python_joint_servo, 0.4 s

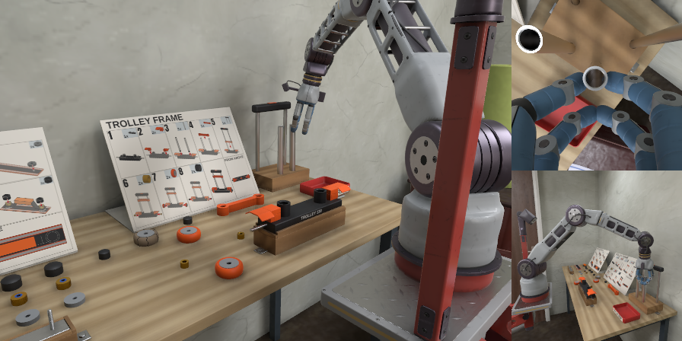R joints 30 41 75 13 60 18, 926 -297 191, 18 12 -98, 59 -81 1, 12, tips 18 -15 146, 18 13 146, -18 5 146, -18 -6 146. Torso joints 343. Base. Camera 55 660 426, 72 -63 -28, -66 -75 0
arm.servo_j([0.515, 0.707, 1.301, 0.221, 1.047, 0.321])
arm.gripper.move(0.012)
arm.move_thumb(0.018, -0.015, 0.146)
arm.move_index(0.018, 0.013, 0.146)
arm.move_middle(-0.018, 0.005, 0.146)
arm.move_ring(-0.018, -0.006, 0.146)
torso.move(0.343)
base.move(0.000, 0.000, 0.000)

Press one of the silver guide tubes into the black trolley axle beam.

arm.servo_j([0.515, 0.692, 1.279, 0.216, 1.083, 0.330])
arm.gripper.move(0.000)
arm.move_thumb(0.018, 0.014, 0.130)
arm.move_index(0.018, -0.025, 0.122)
arm.move_middle(-0.018, -0.034, 0.116)
arm.move_ring(-0.018, 0.032, 0.117)
